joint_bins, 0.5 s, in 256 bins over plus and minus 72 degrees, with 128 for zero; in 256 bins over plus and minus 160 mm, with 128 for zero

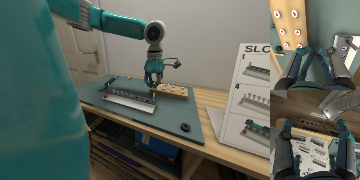R joints 127 60 -104 112 -54 75 155, 383 -168 317, 0 0 -100, 0 100 0, 126, tips 0 -73 123, 72 0 123, 0 72 123, -72 0 123. L joints 58 75 -67 116 -107 76 -49, 428 347 87, 15 6 -99, -25 -96 -10, 10, tips 0 11 122, 11 0 122, 0 -12 122, -12 0 122. Torso joints 487. Base. Head 55 28. Camera 129 75 269, 51 72 -47, 82 -57 0

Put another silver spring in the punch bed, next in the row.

128 128 128 128 128 128 128 255 128 128 128 128 128 128 128 128 128 128 128 128 115 144 127 162 112 125 149 0 128 128 128 128 128 128 128 128 128 128 128 128 128 128 128 128 128 128
